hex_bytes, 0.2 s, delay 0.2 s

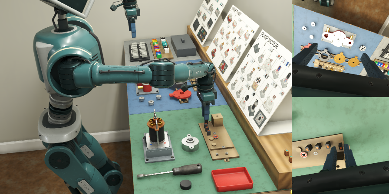R 189 796 1377, 0 100 0, -13 0 99, 19. L -109 543 1815, 0 100 0, -16 0 99, 110. Base. Camera 845, -3 45 89, 100 8 0

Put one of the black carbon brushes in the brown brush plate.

800802844800800800D36800800800800800800000800800800
